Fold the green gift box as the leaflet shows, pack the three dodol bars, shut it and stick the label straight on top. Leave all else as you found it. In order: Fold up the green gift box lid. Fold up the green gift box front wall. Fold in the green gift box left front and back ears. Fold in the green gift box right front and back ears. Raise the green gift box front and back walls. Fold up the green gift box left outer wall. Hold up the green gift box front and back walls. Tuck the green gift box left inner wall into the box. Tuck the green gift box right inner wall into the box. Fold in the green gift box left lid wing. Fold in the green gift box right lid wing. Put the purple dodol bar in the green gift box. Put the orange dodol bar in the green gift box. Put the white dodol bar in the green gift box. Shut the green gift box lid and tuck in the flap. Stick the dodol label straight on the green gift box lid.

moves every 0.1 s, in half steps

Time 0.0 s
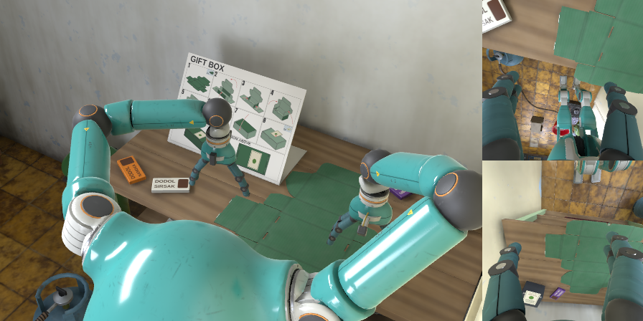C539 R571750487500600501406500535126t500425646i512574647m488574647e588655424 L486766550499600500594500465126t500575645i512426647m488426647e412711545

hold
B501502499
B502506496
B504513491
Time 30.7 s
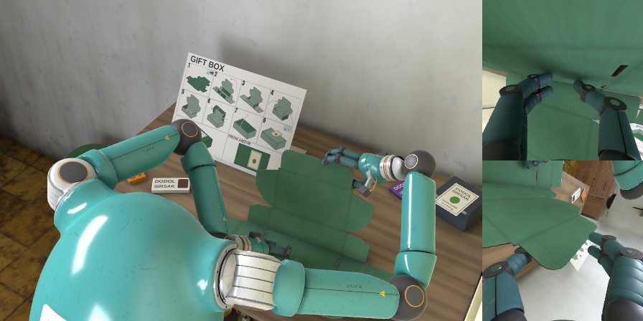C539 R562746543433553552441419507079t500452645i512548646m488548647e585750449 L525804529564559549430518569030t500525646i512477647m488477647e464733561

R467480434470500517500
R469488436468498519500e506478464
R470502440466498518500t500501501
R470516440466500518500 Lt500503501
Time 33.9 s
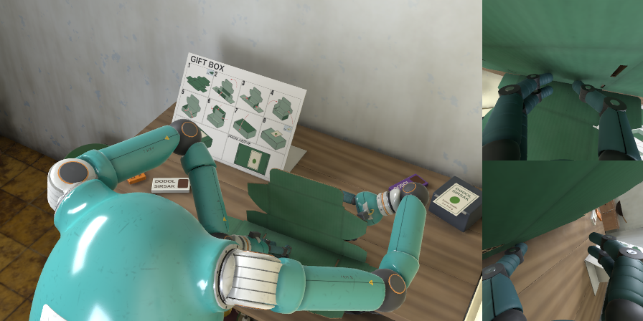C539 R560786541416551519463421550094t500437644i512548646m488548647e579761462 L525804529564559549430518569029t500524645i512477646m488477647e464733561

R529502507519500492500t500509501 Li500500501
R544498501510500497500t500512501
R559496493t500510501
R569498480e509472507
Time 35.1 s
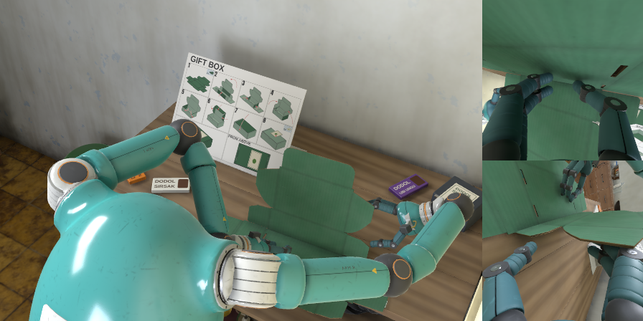C539 R585786533418552522461419544080t500451645i512548646m488548647e582752465 L525804529564559549430519569029t500524645i512477647m488477647e464733561

hold
R502502500
Li500499500
R505490507500500496500t500505500i500494500m500494500 L500514498t500510502i500493500m500494500
R516454522500500484500t500512500i500488500m500488500 L500510498t500521501i500483499m500485500
R523420531499500472500i500488500m500488500 L498502498t500524501
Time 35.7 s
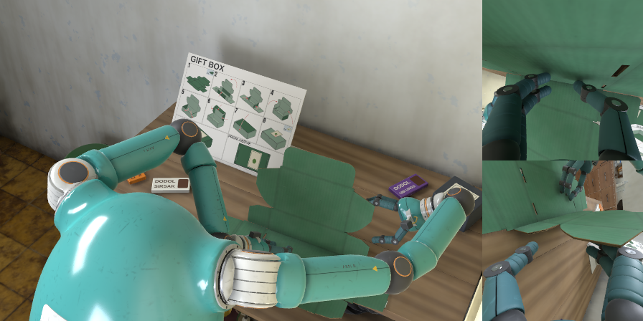C539 R586781535420556522457422544071t500455645i512543646m488543647e582749467 L525804529564559549431519569037t500527645i512471647m488472647e464733561

R524404521500498466500t500509500i500488500m500488500e514430502 L496488500t500525500i500490500
R517408496498498464500t500511500i500488500m500488500e521428472 L494480497499504506500t500521499i500497500
R503428456498498464500t500511500i500488500m500488500e527446424 L496480481502516516500t500506499
R490454424500498466500t500512500i500490500m500495500 L492486465507528529500t500493500m500499500
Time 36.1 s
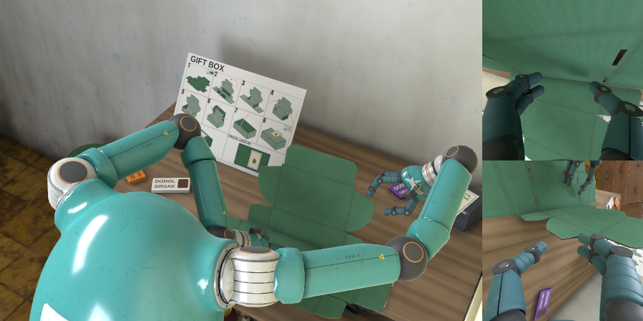C539 R590763533439576520436437545044t500468646i512529647m488529647e587735460 L524801527563563545433514573071t500551645i512461646m488463647e464728562

R474488413499500470500t500505500i500495500m500495500 L490490461508534535500t500489501
R457518421499498472500t500501500i500499500m500499500 L488490460508536535500t500491500
R438548447499498472500t500504499i500496499m500494499 L488490462508536535500t500495500
R424564475499498474500t500501500i500499500m500499500 L488492462510536537500
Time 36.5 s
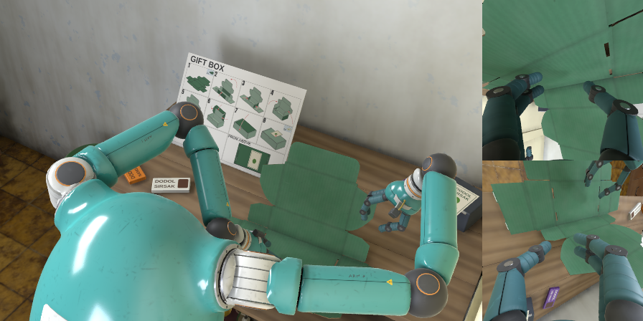C539 R582765517458589520423454545033t500474645i512524646m488525647e588730435 L521798519556576534454493589061t500540645i512461646m488463647e466717560

R418572493499498474500t500505499i500497499m500497499 L490492461510536537500
R421572503499498472500t500500501i500501500m500500501 L491494459508534535500
R427574508499498470500 L491496457508534535500e522462462
R434576515500498468500i500501501 L489500454510536535500
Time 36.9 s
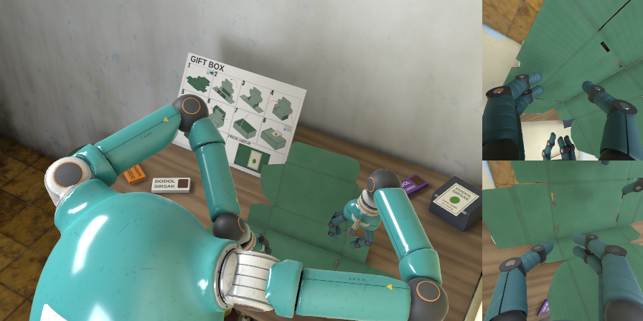C539 R565781518479596518415473544030t500476646i512523646m488523647e588732433 L519797510542587527483478596060t500539645i512461646m488463647e470708553

R449574521500498468500 L489504454510536535500
R463566526499498472500 L487508454508536537500
R475550523500498478500m500500499 L487516458508536537500
R484540518500500482500 L490524465510536535500
